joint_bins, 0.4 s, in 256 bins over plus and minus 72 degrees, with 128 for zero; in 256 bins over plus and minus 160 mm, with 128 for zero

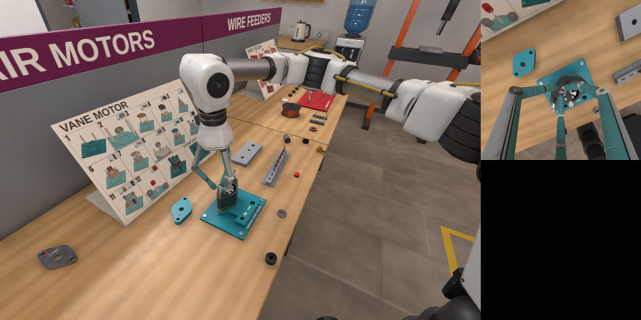R joints 95 56 -85 93 -89 98 28, 532 -276 943, -5 -2 -100, -99 -16 5, 18, tips 0 -15 199, 13 8 199, -13 8 199. Torso joints 311. Base. Camera 463 168 1377, 3 -79 -61, -100 -6 4

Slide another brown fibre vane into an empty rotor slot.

133 127 130 127 131 134 128 21 128 129 128 126 127 128 130 127 128 128 128 128 128
